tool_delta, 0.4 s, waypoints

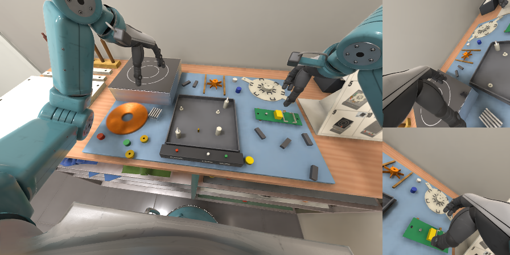R 302 266 314, 1 100 1, 41 -2 91, 64, tips 15 7 124, 24 86 126, 7 87 125. L -132 236 382, 0 100 0, -46 0 -89, 96, tips 15 12 123, 24 -106 124, 6 -106 125. Base. Camera 391, 0 82 57, 100 0 0

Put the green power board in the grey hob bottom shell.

R492502509497499535469t500517500i500486500m500486500 L500500500t500500500i500500500m500500500 B500500500
